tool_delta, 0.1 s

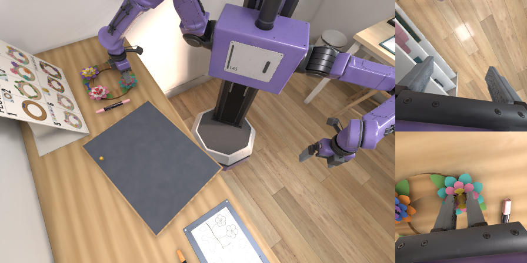R -288 693 651, 0 100 0, 53 0 -85, 22. L 472 650 248, 1 100 0, 98 -1 -20, 94. Base. Camera 739, 5 88 48, 100 -6 0

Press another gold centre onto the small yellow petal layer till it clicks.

R500500501500500500505 L500500500 B500500500
